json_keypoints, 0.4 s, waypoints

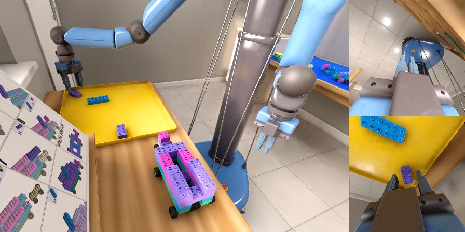R 527 -557 65, 0 1 -100, 98 21 0, 52. L 292 261 94, 0 0 -100, 0 -100 0, 12. Base. Camera 794 314 472, -63 -53 -57, -68 73 7
{"right": {"points": [527.9, -558.2, 184.8, 492.5, -564.9, 64.8, 562.5, -549.6, 64.7]}, "left": {"points": [292.1, 260.8, 213.8, 291.9, 244.8, 93.8, 292.0, 276.5, 93.8]}, "base": [0.0, 0.0, 0.000]}

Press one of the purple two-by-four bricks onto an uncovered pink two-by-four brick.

{"right": {"points": [528.7, -578.4, 178.8, 493.8, -585.6, 58.8, 563.8, -570.4, 58.9]}, "left": {"points": [292.0, 260.3, 213.9, 291.8, 244.2, 93.9, 291.9, 275.9, 93.8]}, "base": [0.0, 0.1, 0.000]}
